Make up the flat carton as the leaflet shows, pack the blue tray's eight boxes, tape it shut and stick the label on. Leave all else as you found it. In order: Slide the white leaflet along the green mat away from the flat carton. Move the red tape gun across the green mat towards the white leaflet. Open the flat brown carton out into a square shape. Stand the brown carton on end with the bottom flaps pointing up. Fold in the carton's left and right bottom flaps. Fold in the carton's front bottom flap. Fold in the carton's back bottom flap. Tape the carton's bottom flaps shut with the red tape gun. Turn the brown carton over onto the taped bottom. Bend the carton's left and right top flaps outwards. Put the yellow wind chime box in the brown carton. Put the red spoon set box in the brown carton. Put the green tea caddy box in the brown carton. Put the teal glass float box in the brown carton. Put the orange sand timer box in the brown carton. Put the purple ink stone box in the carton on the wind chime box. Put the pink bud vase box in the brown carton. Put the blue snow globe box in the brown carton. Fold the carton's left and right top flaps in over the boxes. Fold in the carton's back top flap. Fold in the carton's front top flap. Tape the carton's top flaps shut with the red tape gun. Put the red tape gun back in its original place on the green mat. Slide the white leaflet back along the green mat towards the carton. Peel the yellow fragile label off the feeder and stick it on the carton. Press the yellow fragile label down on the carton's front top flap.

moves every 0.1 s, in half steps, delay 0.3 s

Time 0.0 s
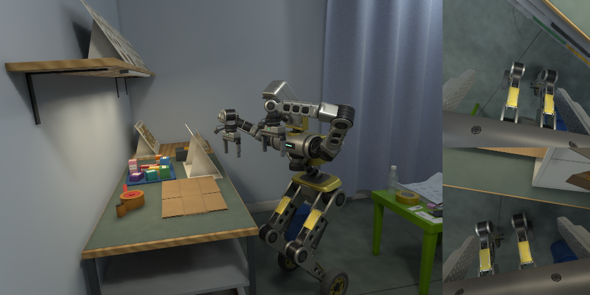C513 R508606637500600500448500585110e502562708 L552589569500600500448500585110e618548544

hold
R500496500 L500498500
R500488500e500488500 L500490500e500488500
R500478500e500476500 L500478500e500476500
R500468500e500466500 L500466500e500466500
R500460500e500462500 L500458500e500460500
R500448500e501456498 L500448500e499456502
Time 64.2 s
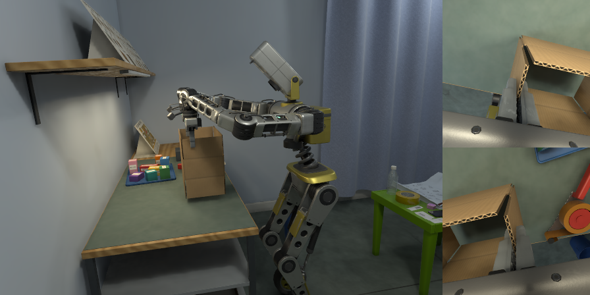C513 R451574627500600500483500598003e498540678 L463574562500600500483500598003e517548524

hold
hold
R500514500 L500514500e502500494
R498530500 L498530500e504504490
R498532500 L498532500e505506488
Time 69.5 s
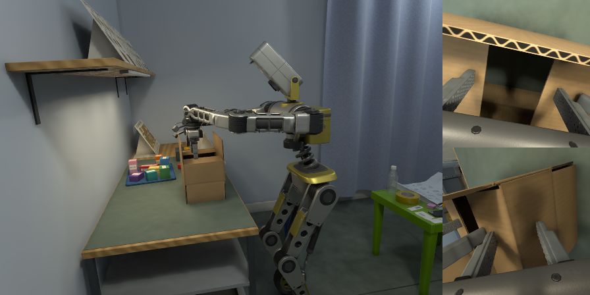C513 R456598622512571430487571570055e509564700 L461593595500600499482501598110e513548547

R530448539480464547495
R539454526475454563500
R545454520473450567496e552496546
R549454520471448569500
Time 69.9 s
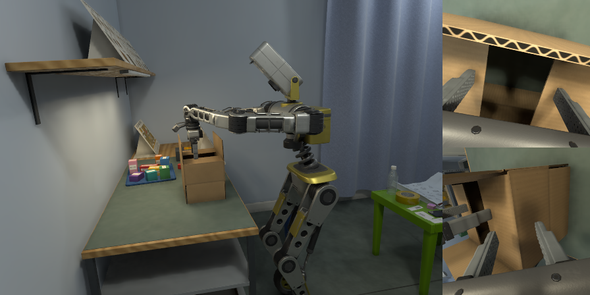C513 R459587632510567427466572561047e516562708 L461593595500600499482501598110e513548547

R551454520471446569495
R551456520471446569500
R551456518471448569500
R554464504471450567500
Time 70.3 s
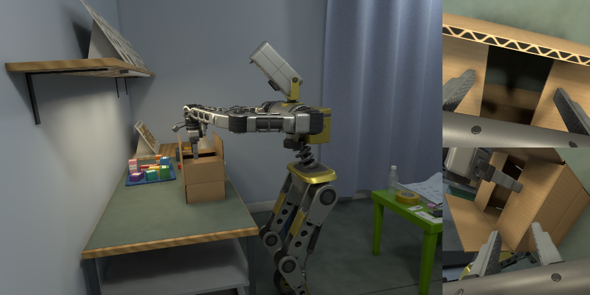C513 R469577637508555417417551525038e527562717 L461593595500600499482501598110e513547547

R554478488475456561500
R538500464484472537500
R520518447495490514494
R511528437500498502500e479510487
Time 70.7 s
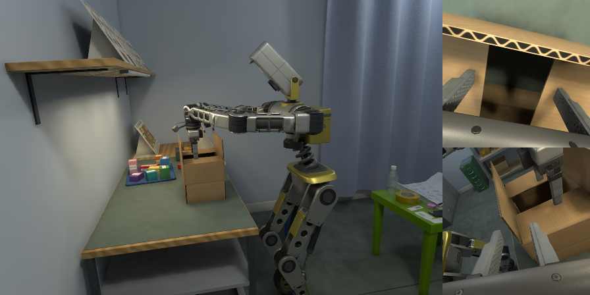C513 R481569638516542411401506485038e534562721 L461593595500600499482501598110e513547547

R509530440500500500490
R508522452
R505514468500500498478
R501508486
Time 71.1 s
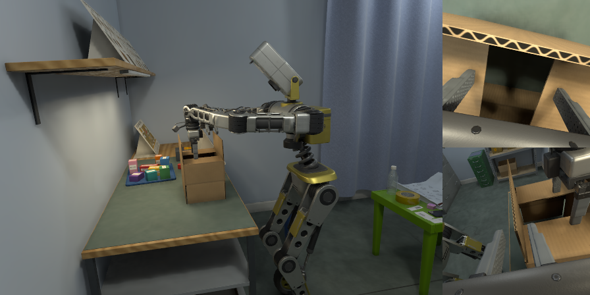C513 R485574626518541410402500481022e531564719 L461593595500600499482500598110e513547547

R500506496500500500500
hold
R498506498500500496500
R488506495505500476500
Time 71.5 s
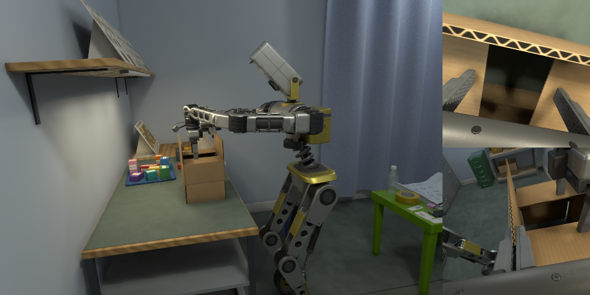C513 R485576622518541410402500481003e529566718 L461593595500600499482501598110e513547547

R474510493508500452500
R460518490513500425500
R451528488518500407500
R451540488519500395500e428518421
R458548490519502393500
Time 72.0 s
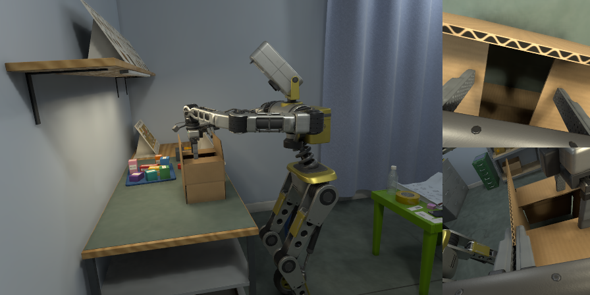C513 R482576621527540412405523481003e521568711 L461593595500600499482501598110e513547547

R468552491520502403500
R480548493516500417500e475540437
R490532494510500450500
R500512496503500486500
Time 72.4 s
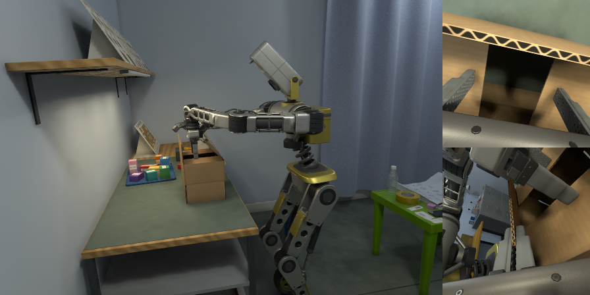C513 R472583619551522417446583489003e508573694 L461593595500600499482500598110e513547547

R510490498495502528500
R516478501492504556517
R518484509509516566500
R515496517525532567527
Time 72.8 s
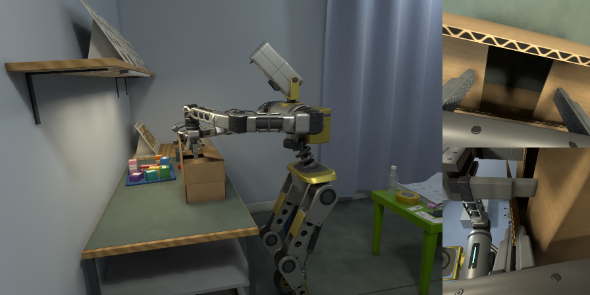C513 R470587619556513418469595494003e507575691 L461593595500600499482501598110e513547547

R495496520535544571500
R473490517539550572512
R457490514537548570500e546448550
R454496510533542565505e531462531
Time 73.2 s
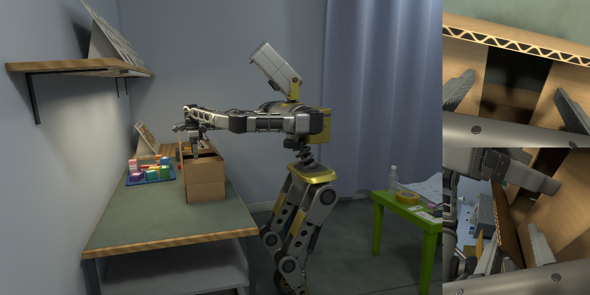C513 R473584621530543415429569510038e518569709 L461593595500600500482500598110e513548547

R458512508528536555500e521478519
R466528507522528543500
R472540509515520529500
R478544509509512518500
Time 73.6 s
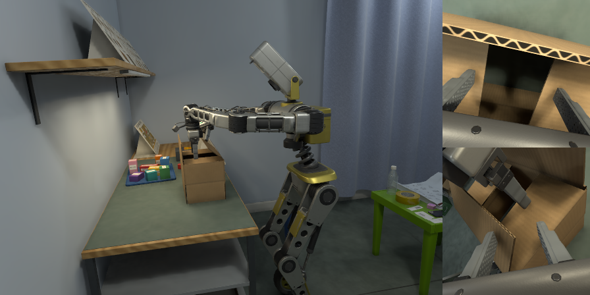C513 R466583623476565428415522548056e526560716 L461593595500600500482500598110e513547547

R486534509506506508500
R494520506504502502503
R498510502
hold
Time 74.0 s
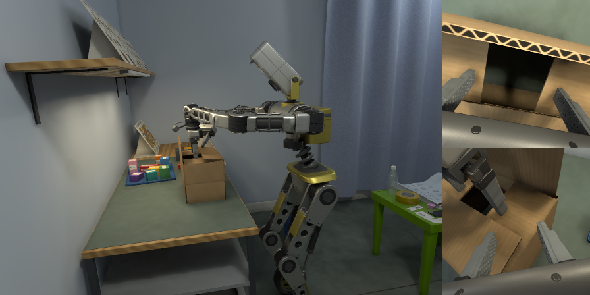C513 R461589624454563437420501559056e527561717 L461593595500600500482500598110e513547547

hold
hold
L501464482502502500500
L504430462504506504482e502462456
L502432444513522517500e510470405
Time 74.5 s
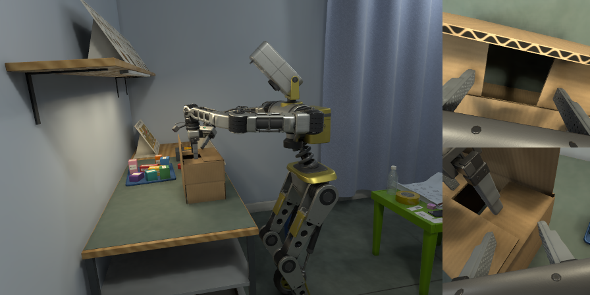C513 R461590624454563438420500560059e527561717 L461593595500600500482500598110e513547547

L499458440521542531500
L497472434530554541482
L499472424534564549500
L502468416538572552483
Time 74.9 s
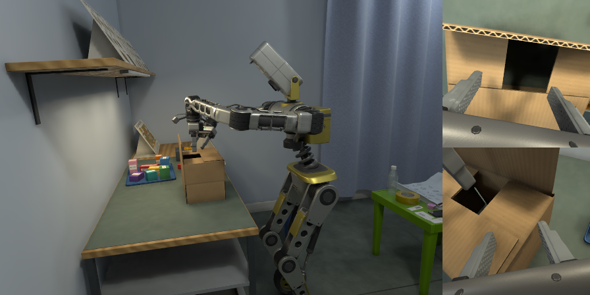C513 R461590624454563438420500560059e527562717 L461581585488599509499490600092e516543529

L506466412538574554500
L504468416538572554486
L493472426536570552500
L481476439534566553493e524578493
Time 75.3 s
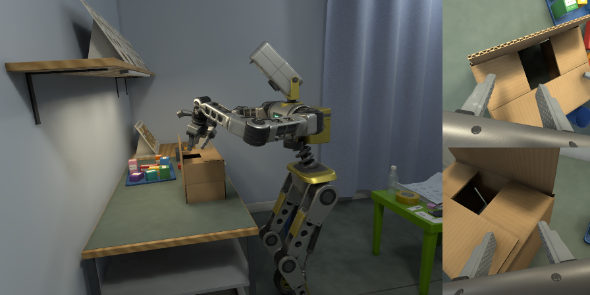C513 R461590624454563438420500560059e527562717 L462574568467582546553476581057e531555498

L466484457530560547500e484578539
L455498476526552539500e459548560
L452502492524546535500
L465512520515530523500
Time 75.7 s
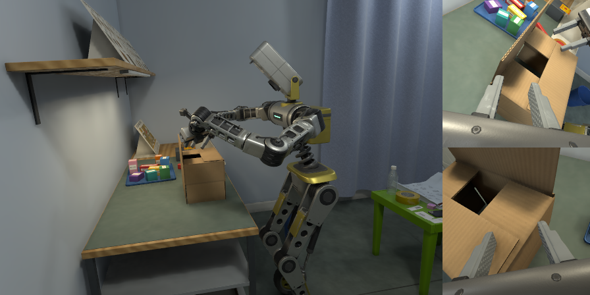C513 R461590624454563438420500560059e527561717 L459569554472554579590488541036e537570495

L480522547504512510496
L487528563
L489528565500500500490
L492524552
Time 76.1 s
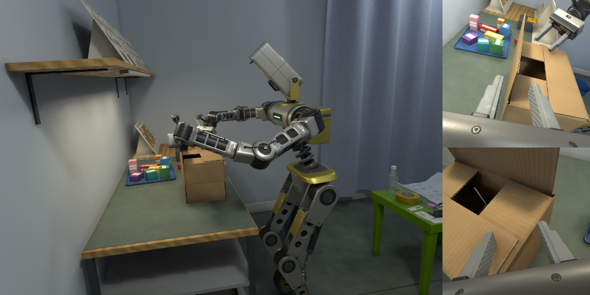C513 R461590624454563438420500560059e527562717 L451571557483540590598500519032e529572506

L493516534500500500478
L497508516
L500506506498500502500
L510508506495500518500
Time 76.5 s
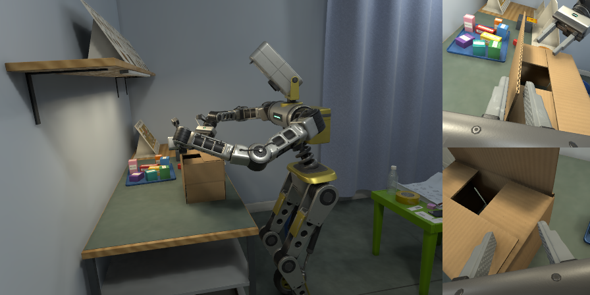C513 R461590624454563438420500560059e527562717 L449576568483540590598500519003e527575510

L522510509490500542500
L538518510485500571500
L547528512482500591500e584572450
L549540514480500603500e596578460
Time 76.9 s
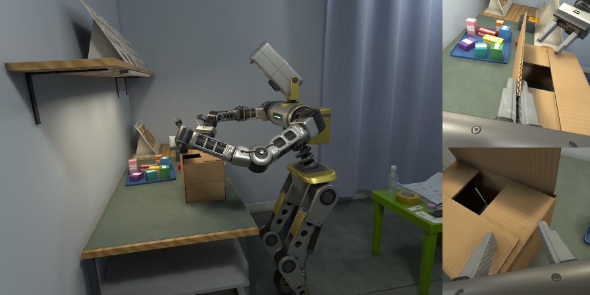C513 R461590624454563438420500560059e527562717 L451576569476540589597516519003e531579507

L545548512479500605500
L534552510480500597500
L522548509484500583500
L510532508490500550500
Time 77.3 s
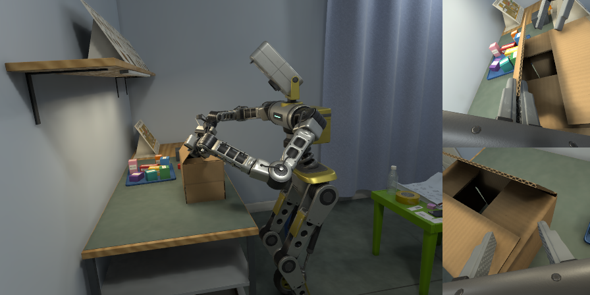C513 R461590624454563438420500560059e527561717 L461581571451525584562577513003e550595500

L502514506497500516500
L494492502503500476500
L486476501508500444517
L484480499499492430500
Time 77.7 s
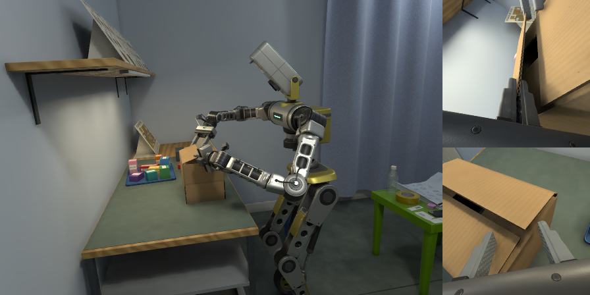C513 R461590624454563438420500560059e527561717 L464587571444511582528596506003e559604503

L488488493483482427524
L506488494473478421500
L524486501470474417511
L536492508470474419500
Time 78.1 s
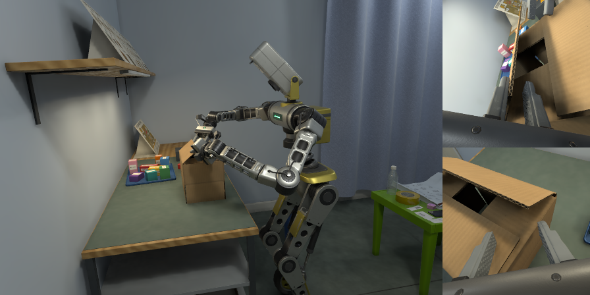C513 R461590624454563438420500560059e527561717 L462584571450537579567574508038e548592498

L540502508473476425506
L538520508477482437500
L534536509482486449500
L528546507486490465500
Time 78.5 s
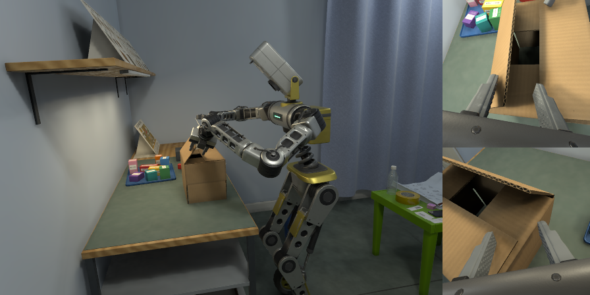C513 R461590624454563438420500560059e527561717 L468582572471575559595527512056e534575500

L522550507493494476500
L514538503497498486500
hold
hold
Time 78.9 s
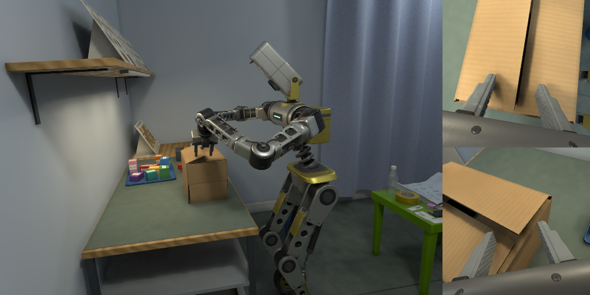C513 R461590624454563438420500560059e527561717 L474589573488586549598503519056e530573504

hold
R495474530
R493446560502504498497
R489458577506520494500
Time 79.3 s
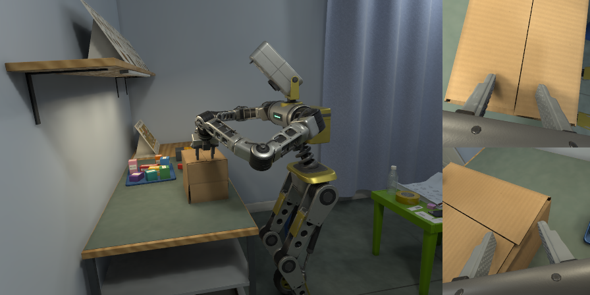C513 R461590624454563438420500560059e527561717 L474591573490587549598501519056e530573504

R487502579509538488496
R482544583511556481500
R482572589513568479500
R482582591513574477500
